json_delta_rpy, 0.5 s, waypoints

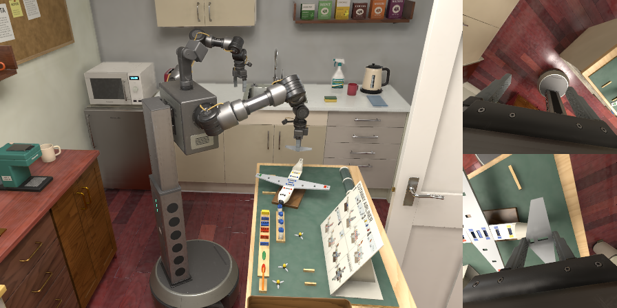R 581 -216 195, 0 0 -100, 67 75 0, 49. L 524 355 384, 0 0 -100, 0 -100 0, 110. Base. Camera -507 -1650 1080, 38 80 -46, 90 -44 -2

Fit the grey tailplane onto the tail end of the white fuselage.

{"right": {"position": {"x": -0.7, "y": -0.5, "z": -49.1}, "rotation": {"roll": 0.1, "pitch": -0.2, "yaw": -0.2}, "grip": 0.38}, "left": {"position": {"x": 0.1, "y": -0.4, "z": 0.1}}, "base": {"forward": 0.2, "left": 0.0, "turn_left": 0.0}}
